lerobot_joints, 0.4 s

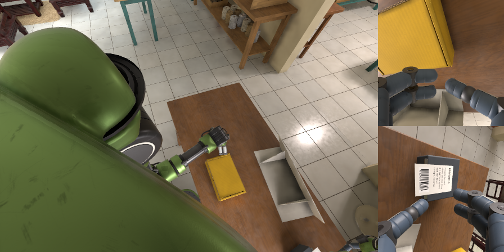R joints 38 19 72 1 -87 149, 409 -524 970, -58 6 -81, -81 11 58, 34, tips 0 -26 146, 12 25 147, -12 25 147. L joints -11 -11 105 -15 -62 -121, 452 128 952, 6 -34 -94, 79 59 -16, 9, tips 0 14 130, 12 -13 130, -12 -13 130. Torso joints 822. Base. Camera 80 44 1810, 35 34 -88, 70 -72 0
{"right_j1.pos": 37.6, "right_j2.pos": 19.4, "right_j3.pos": 72.0, "right_j4.pos": 1.5, "right_j5.pos": -86.9, "right_j6.pos": 149.3, "right_grip.pos": 27, "right_thumb_x.pos": 0.0, "right_thumb_y.pos": -26.4, "right_thumb_z.pos": 145.6, "right_index_x.pos": 11.5, "right_index_y.pos": 24.8, "right_index_z.pos": 146.8, "right_middle_x.pos": -11.5, "right_middle_y.pos": 25.0, "right_middle_z.pos": 146.9, "left_j1.pos": -11.0, "left_j2.pos": -11.5, "left_j3.pos": 105.2, "left_j4.pos": -14.8, "left_j5.pos": -62.2, "left_j6.pos": -121.0, "left_grip.pos": 7, "left_thumb_x.pos": 0.0, "left_thumb_y.pos": 13.7, "left_thumb_z.pos": 129.6, "left_index_x.pos": 11.5, "left_index_y.pos": -12.9, "left_index_z.pos": 130.2, "left_middle_x.pos": -11.5, "left_middle_y.pos": -12.6, "left_middle_z.pos": 130.3, "t1.pos": 822.1, "forward.pos": 0.0, "left.pos": 0.0, "turn_left.pos": 0.0}

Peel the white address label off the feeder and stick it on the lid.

{"right_j1.pos": 41.2, "right_j2.pos": 24.1, "right_j3.pos": 53.5, "right_j4.pos": 2.2, "right_j5.pos": -71.8, "right_j6.pos": 156.6, "right_grip.pos": 27, "right_thumb_x.pos": 0.0, "right_thumb_y.pos": -26.3, "right_thumb_z.pos": 145.7, "right_index_x.pos": 11.5, "right_index_y.pos": 24.9, "right_index_z.pos": 146.7, "right_middle_x.pos": -11.5, "right_middle_y.pos": 24.7, "right_middle_z.pos": 146.8, "left_j1.pos": -11.0, "left_j2.pos": -11.5, "left_j3.pos": 105.1, "left_j4.pos": -14.8, "left_j5.pos": -62.2, "left_j6.pos": -121.0, "left_grip.pos": 8, "left_thumb_x.pos": 0.0, "left_thumb_y.pos": 13.9, "left_thumb_z.pos": 129.7, "left_index_x.pos": 11.5, "left_index_y.pos": -13.2, "left_index_z.pos": 130.4, "left_middle_x.pos": -11.5, "left_middle_y.pos": -12.9, "left_middle_z.pos": 130.4, "t1.pos": 822.1, "forward.pos": 0.0, "left.pos": 0.0, "turn_left.pos": 0.0}
